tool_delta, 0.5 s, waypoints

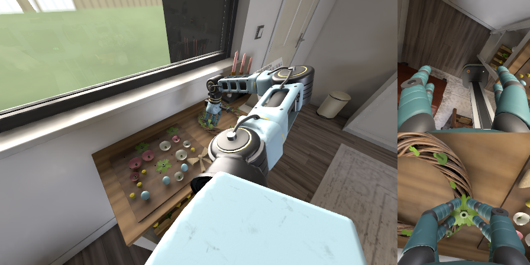R 79 501 578, 0 100 0, -53 0 -84, 8, tips 19 -12 131, 19 12 130, -19 24 131, -19 -24 130. L -530 300 -73, 0 100 0, 39 0 92, 112, tips 19 66 131, 19 -66 131, -19 -66 131, -19 66 131. Base. Head -67 45. Camera 583, 0 71 70, 100 0 0

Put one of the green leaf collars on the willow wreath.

R501500521500500500492t499508497i500489495m500488497r500510497 L500500500500500500500 B500500500
